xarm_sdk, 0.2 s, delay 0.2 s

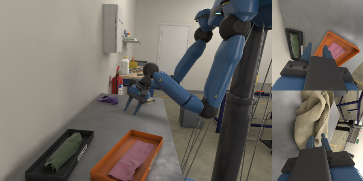R 425 -453 31, -50 -49 -71, -50 -50 70, 26. L 493 195 161, 37 -2 -93, -93 5 -38, 40. Base. Camera 418 998 469, 7 -97 -24, -100 -8 5
right.set_servo_cartesian([425.4, -453.5, 30.8, 135.3, 0.2, -45.2])
right.set_gripper_position(239)
left.set_servo_cartesian([493.5, 195.2, 161.3, -158.0, 0.0, -92.9])
left.set_gripper_position(362)
base.move(0.0, 0.0, 0.0)

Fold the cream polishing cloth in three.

right.set_servo_cartesian([419.5, -459.5, 34.8, 135.3, 0.2, -45.1])
right.set_gripper_position(203)
base.move(0.0, 0.1, 0.0)
